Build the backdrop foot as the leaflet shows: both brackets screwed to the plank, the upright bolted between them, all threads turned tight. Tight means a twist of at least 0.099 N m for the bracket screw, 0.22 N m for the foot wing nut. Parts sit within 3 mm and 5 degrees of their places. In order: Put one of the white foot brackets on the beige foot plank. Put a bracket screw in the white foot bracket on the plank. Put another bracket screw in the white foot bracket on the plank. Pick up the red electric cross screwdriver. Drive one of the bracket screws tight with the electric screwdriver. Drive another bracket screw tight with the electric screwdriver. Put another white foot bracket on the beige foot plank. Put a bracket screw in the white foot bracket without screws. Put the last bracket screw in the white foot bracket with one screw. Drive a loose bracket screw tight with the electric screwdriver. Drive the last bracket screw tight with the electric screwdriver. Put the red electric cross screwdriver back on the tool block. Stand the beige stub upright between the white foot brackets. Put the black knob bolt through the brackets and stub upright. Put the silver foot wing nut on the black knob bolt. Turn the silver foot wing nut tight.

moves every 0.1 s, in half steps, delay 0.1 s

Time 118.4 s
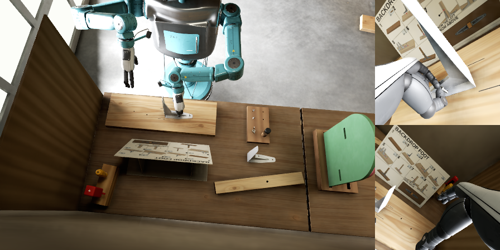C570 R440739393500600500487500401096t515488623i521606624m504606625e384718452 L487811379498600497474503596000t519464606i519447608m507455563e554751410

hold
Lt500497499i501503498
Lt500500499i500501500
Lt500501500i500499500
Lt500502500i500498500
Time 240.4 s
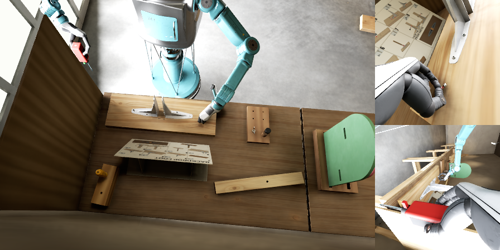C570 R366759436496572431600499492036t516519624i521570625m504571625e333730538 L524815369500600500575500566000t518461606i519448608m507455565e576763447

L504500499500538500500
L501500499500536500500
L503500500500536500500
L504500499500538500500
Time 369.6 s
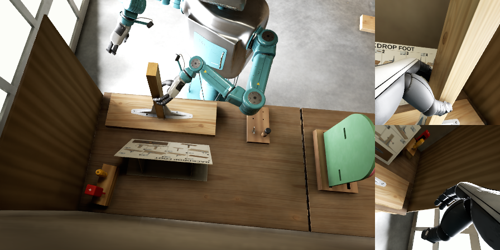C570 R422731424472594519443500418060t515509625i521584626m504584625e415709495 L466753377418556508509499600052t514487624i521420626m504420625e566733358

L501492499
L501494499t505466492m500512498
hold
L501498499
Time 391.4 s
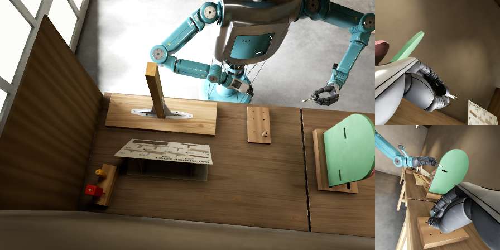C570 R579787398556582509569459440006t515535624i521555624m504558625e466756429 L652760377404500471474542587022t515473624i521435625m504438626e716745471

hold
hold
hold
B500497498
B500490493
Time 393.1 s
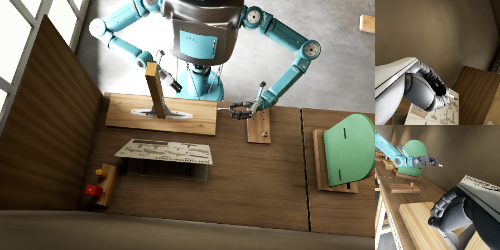C570 R484787404556582491546459421006t515535624i521555624m504558625e390756467 L546760361400500504503542591022t515473624i521435625m504438626e641745431

B500457469
B501467476
B501477483
B501488490
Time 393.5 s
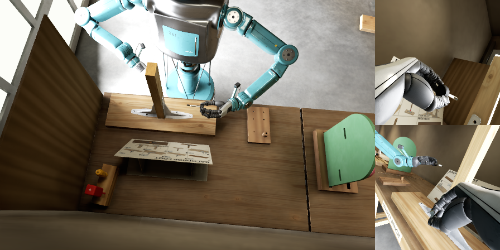C570 R458787412555582486539459417006t515535624i521555624m504558625e368756484 L516760363401500512511542590022t515473624i521435625m504438626e615745423

hold
hold
hold
hold
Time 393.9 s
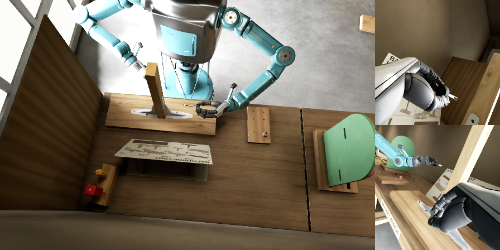C570 R456787412555582485538460417006t515535624i521555624m504558625e365756487 L514760363401500513512542590022t515473624i521435625m504438626e611745422

hold
R494492492500498486500 L486512514500498500500
R487486482501496473500 L470524527501496501500
R483484477501496470500e491468494 L463528531500496503500
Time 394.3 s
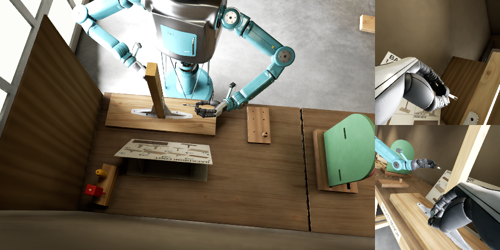C570 R456786411560579486537457417006t515535624i521555624m504558625e365755487 L512762365401500512511542590022t515473624i521435625m504438626e611746422

R484486476500500475500 L463528531499496501500
R486490477500502477500e504522507 L466528531500496500500
R487488479500498475500e516556515 L459524530501496501500
R484482476500496469500e527578518 L451518524
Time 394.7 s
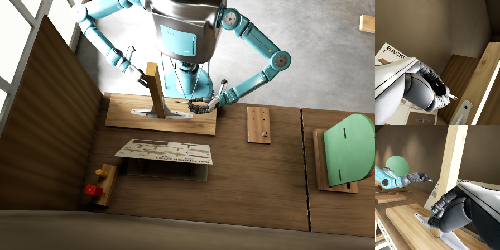C570 R453783406574566487528451417006t515535624i521555624m504558625e364754487 L504768372400499509508542590022t515473624i521435625m504438626e609751421

R481480473498496465500 L452510514
R481480473500498463500t499511496i500496499m501494497 L460504509
R483480472500498463500t499513496i500495499m501493497 L475500503
R483482472500498463500t499511496i500496499m501494497e545566494
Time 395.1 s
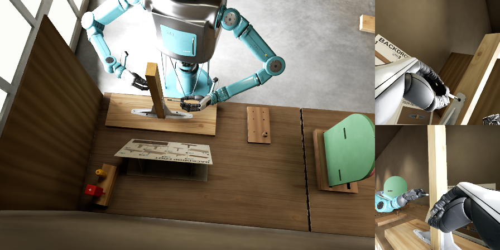C570 R449777401589545489517445418006t514535624i521555625m504558625e371770490 L494770375400498509507542590022t515473624i521435625m504438626e604757418

R483484472500498463500t500511496i500495498m501493497e551566488
R483482472500496463500t500512496e555560484
R484482470500496463500t500510497i500497499m500493497e558554479
R486482466501498465500e559548471 Lt501483495i500510497m500506497
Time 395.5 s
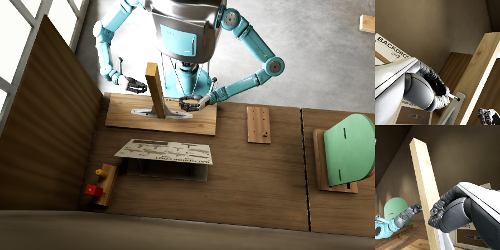C570 R446772395598519491504442419006t514535624i521554625m505558625e381783487 L494769375400498509507542590022t515473624i521435625m504438626e603758417

R487486456500498472500e559538460
R490490445500498480500e558524447
R494494443e549512445
R496498451t500511496i499495498
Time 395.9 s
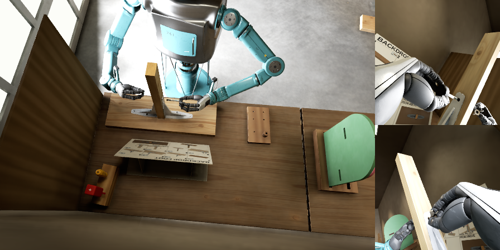C570 R443769385600500493494442418006t514535624i522555625m504558625e394791479 L494769374400498509507542590022t515473624i522435625m504438625e603758417

R497500469t500512496m501492496
R499500487500502500500t500510497i499496499m501493497
hold
hold
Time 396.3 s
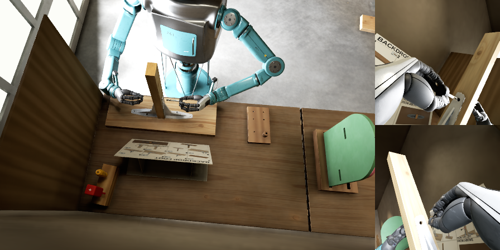C570 R443769379600500492494442418006t514535624i521555625m504558625e398791472 L494769374400498509507542590022t515473624i522435625m504438625e603758417

Ri500496498
hold
hold
L503500500
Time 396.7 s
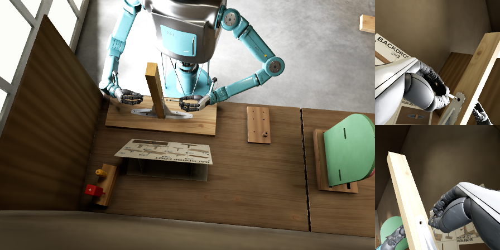C570 R443769379600500492493442418006t514535624i521554625m504558625e398791472 L494769374400498509507542590022t515473624i522435625m504438625e603758417

hold
hold
hold
L489500497500500503500
L480500497499500504500
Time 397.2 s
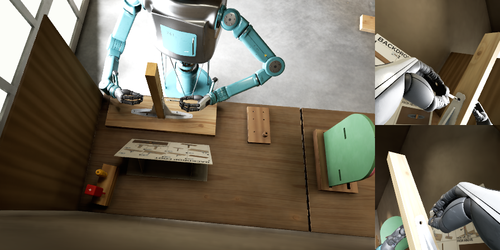C570 R443769379600500492493442418006t514535624i521554625m504558625e398791472 L494769374400498509507542590022t515473624i522435625m504438625e604758418

L479500499
Rt501510497i499497499 L483500500
L487500501
L492500500m500505498
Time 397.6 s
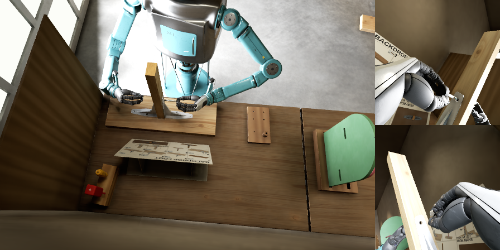C570 R443769379600500492493442418006t514535624i521554625m504558625e398791472 L490769374400496509506543590022t515473624i522435625m504438625e601760416

L493500501
L492500503
L493500501
L497500500500502500500
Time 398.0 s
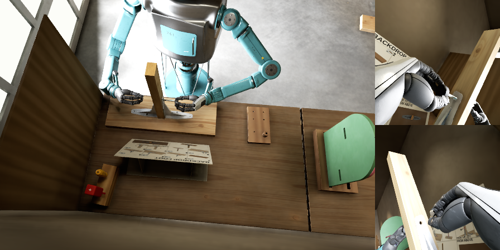C570 R443769379600500492493442418006t515535624i521555625m504558625e398791472 L488769374400496509506543590022t515473624i522435625m504438625e599761415

hold
hold
L501500501
R500500500 L504500501
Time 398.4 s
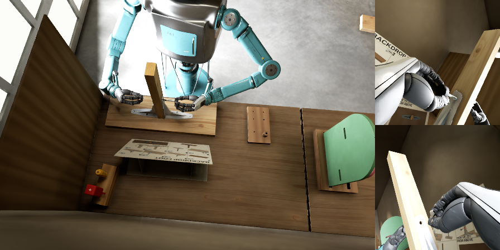C570 R443769379600500492494442418006t515535624i521555625m504558625e398791472 L488769374400496509507543590022t515473624i522435625m504438625e599761415

L504500501
hold
L501500501
hold
